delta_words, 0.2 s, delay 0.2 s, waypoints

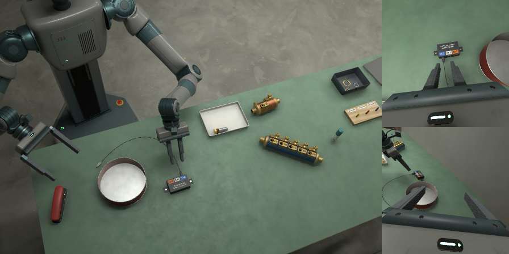R -382 1242 550, 78 44 -45, -41 -18 -89, 128. L 33 1424 663, 16 86 -49, -94 -1 -34, 33. Camera 1512, 6 86 50, 100 -7 0

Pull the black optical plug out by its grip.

R right 1 L right 1 down 6 near 2 tipnear 1 tipright 1
